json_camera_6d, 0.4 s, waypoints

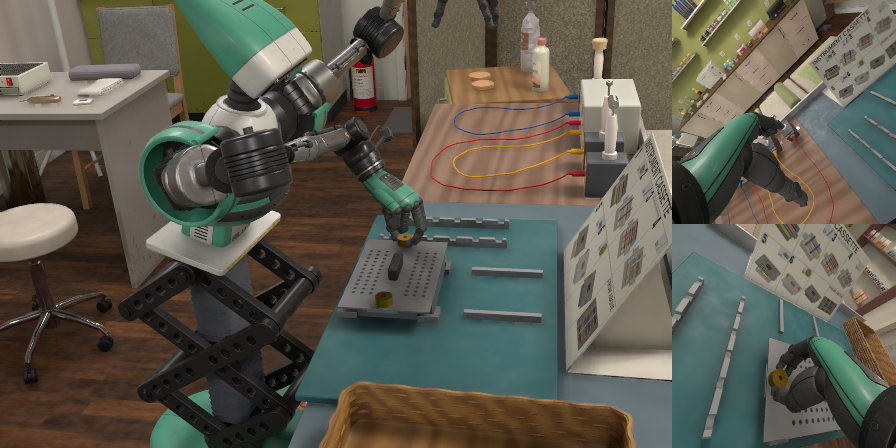R 132 25 1546, 8 90 43, 80 19 -56, 22, tips 16 27 124, 24 65 125, 6 63 125, -10 42 56, -22 41 51. L 265 -419 1663, 8 90 43, -92 -9 37, 96, tips 15 12 123, 21 -106 124, 4 -106 125, -13 -107 122, -28 -104 102. Base. Camera 765, -8 -90 -43
{"right": {"position": [0.132, 0.025, 1.546], "rotation": [0.590, -0.390, 0.707, 0.803, 0.193, -0.563], "gripper": 0.022, "thumb": [0.016, 0.027, 0.124], "index": [0.024, 0.065, 0.125], "middle": [0.006, 0.063, 0.125], "ring": [-0.010, 0.042, 0.056], "little": [-0.022, 0.041, 0.051]}, "left": {"position": [0.265, -0.419, 1.663], "rotation": [-0.374, 0.425, -0.824, -0.924, -0.093, 0.371], "gripper": 0.096, "thumb": [0.015, 0.012, 0.123], "index": [0.021, -0.106, 0.124], "middle": [0.004, -0.106, 0.125], "ring": [-0.013, -0.107, 0.122], "little": [-0.028, -0.104, 0.102]}, "base": [0.000, 0.000, 0.000]}

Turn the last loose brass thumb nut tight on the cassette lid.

{"right": {"position": [0.133, 0.025, 1.546], "rotation": [0.725, -0.346, 0.596, 0.684, 0.260, -0.681], "gripper": 0.026, "thumb": [0.016, 0.026, 0.124], "index": [0.024, 0.069, 0.125], "middle": [0.006, 0.065, 0.125], "ring": [-0.010, 0.041, 0.056], "little": [-0.021, 0.040, 0.052]}, "left": {"position": [0.266, -0.419, 1.662], "rotation": [-0.374, 0.425, -0.824, -0.924, -0.093, 0.371], "gripper": 0.096, "thumb": [0.015, 0.012, 0.123], "index": [0.021, -0.106, 0.124], "middle": [0.004, -0.106, 0.125], "ring": [-0.013, -0.107, 0.122], "little": [-0.028, -0.104, 0.102]}, "base": [0.000, 0.000, 0.000]}
